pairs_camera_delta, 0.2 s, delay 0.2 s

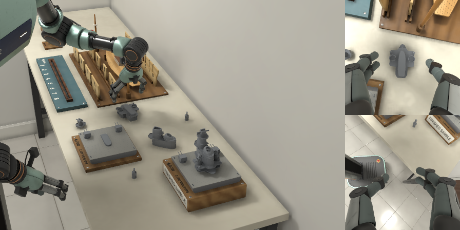R -331 211 1392, 37 44 82, 91 -1 -41, 57, tips 0 -38 145, 12 37 147, -12 37 147. L -174 -82 1969, -20 63 75, 87 -25 43, 102, tips 0 60 146, 12 -59 147, -12 -59 146. Base. Camera 1041, 1 -86 -52

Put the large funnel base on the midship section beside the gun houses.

R: position x=+0 y=+0 z=+0 rotation rx=+0.1 ry=+0.0 rz=+0.0 grip=+1 thumb thumb_x=+0 thumb_y=+0 thumb_z=+0 index index_x=+0 index_y=+0 index_z=+0 middle middle_x=+0 middle_y=+0 middle_z=+0 | L: position x=+0 y=+12 z=+8 rotation rx=+0.2 ry=+0.4 rz=+0.2 grip=+1 thumb thumb_x=+0 thumb_y=+1 thumb_z=-1 index index_x=+0 index_y=+0 index_z=+0 middle middle_x=+0 middle_y=+0 middle_z=+0 | base forward=+0 left=+0 turn_left=+0.0
